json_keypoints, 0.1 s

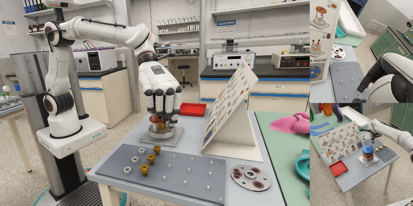R 725 88 127, 1 0 -100, 90 -43 1, 6, tips 22 47 176, 22 85 178, 9 64 89, -15 61 80, -31 59 72. Base. Camera 1050 -327 373, -64 70 -33, 75 65 -7
{"arm": {"points": [723.8, 88.6, 247.0, 713.2, 93.7, 126.9, 736.7, 82.6, 127.1], "thumb": [21.6, 47.2, 176.4], "index": [22.1, 84.9, 178.0], "middle": [9.5, 64.0, 89.4], "ring": [-14.6, 60.6, 80.0], "little": [-31.3, 59.1, 72.4]}, "base": [0.0, 0.0, 0.000]}

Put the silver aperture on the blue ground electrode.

{"arm": {"points": [692.0, 115.1, 283.1, 682.2, 118.4, 163.1, 700.9, 111.3, 163.1], "thumb": [22.5, 57.8, 173.7], "index": [24.1, 74.7, 175.4], "middle": [9.4, 64.0, 89.2], "ring": [-14.0, 60.2, 80.3], "little": [-30.5, 58.6, 72.9]}, "base": [0.1, -0.1, 0.000]}
